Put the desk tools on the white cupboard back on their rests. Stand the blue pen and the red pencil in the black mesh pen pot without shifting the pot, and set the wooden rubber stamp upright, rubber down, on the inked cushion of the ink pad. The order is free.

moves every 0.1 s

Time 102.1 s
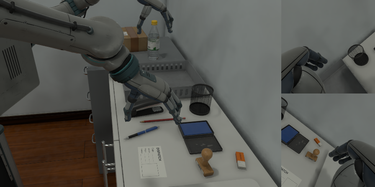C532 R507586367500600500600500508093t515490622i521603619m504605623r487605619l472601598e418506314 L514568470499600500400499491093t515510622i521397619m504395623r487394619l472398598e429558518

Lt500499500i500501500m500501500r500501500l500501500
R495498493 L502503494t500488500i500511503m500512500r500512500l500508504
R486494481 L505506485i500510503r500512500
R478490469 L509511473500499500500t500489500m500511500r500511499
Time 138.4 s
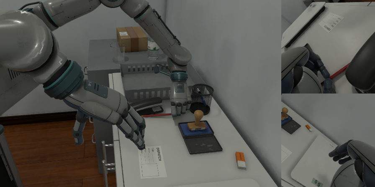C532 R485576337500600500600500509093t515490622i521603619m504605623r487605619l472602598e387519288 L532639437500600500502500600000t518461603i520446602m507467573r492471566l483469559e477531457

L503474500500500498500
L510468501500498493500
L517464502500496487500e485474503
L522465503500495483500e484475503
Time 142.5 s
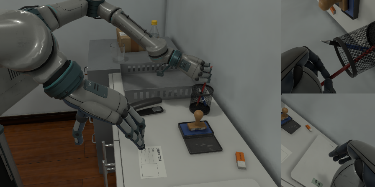C532 R485576337500600500600500509093t515490622i521603619m504605623r487605619l472602598e387519288 L566608456588537530468498595000t518461603i520446603m507467573r492471566l483469559e452551508

Lt500504501i500497500r499500500l499500500
Lt500505500i500495501r500500499l499500500
Lt500506500i499491502m500500505r500500503l499499504
Lm500500507r499498505l500500508
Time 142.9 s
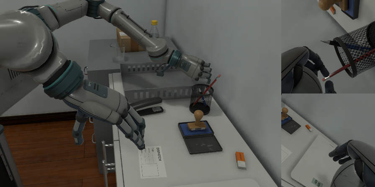C532 R485576337500600500600500509093t515490622i521603619m504605623r487605619l472602598e387519288 L566608456588537530468498595000t518466604i519440604m507467574r492470567l482469559e452551508

Lt500502500i499496501m500497510r499499509l500500506
Lm500497508l501500506
Lr500500505l501500504
Lm500499503l500499504
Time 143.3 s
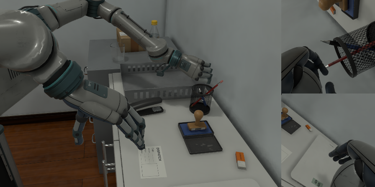C532 R485576337500600500600500509093t515490622i521603619m504605623r487605619l472602598e387519288 L566608456588537530468498595003t518468604i518436605m507465585r491469577l482469568e452551508

hold
Ll500499502
hold
L500501500e503493497
Le503487496
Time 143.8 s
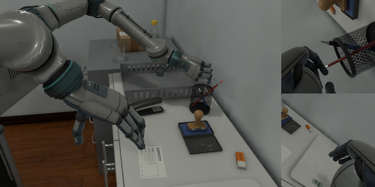C532 R485576337500600500600500509093t515490622i521603619m504605623r487605619l472602598e387519288 L566609456588537530468499595003t518468604i518436605m507464586r492469578l482468570e452550507

Le506484493
Le505483493
Le506481491
Le507480489
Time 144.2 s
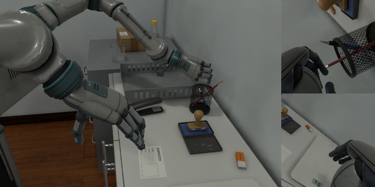C532 R485576337500600500600500509093t515490622i521603619m504605623r487605619l472602598e387519288 L566609456588537530468499595003t518468604i518436605m507464586r492469578l482468570e454543504

Le508479487
Le508478485
Le509477482
L500501500500500501500e510476479
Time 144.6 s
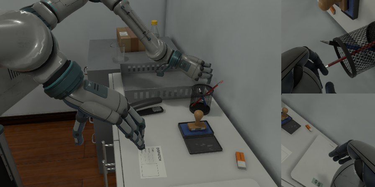C532 R485576337500600500600500509093t515490622i521603619m504605623r487605619l472602598e387519288 L566608456588537530468499595003t518468604i518436605m507464586r492469578l482468570e458534498

Le511476475
Le511476471
Le511477468
L500500500e512479464
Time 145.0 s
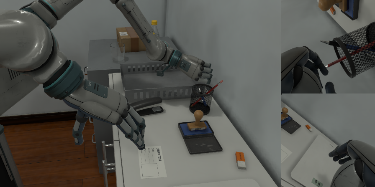C532 R485576337500600500600500509093t515490622i521603619m504605623r487605619l472602598e387519288 L566608456588538529469499595003t518468604i518436605m507464586r492469578l482468570e462525486

L500501501e513481460
Le512484457
Le511488455
L499501500e511493453
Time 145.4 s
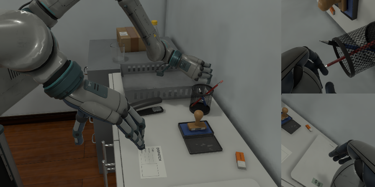C532 R485576337500600500600500509093t515490622i521603619m504605623r487605619l472602598e387519288 L566608456588538529469499595003t518468604i518436605m507464586r492469578l482468570e467518469

Le510496451
L500501500e509501451
Le507506451
L500501501e506510452
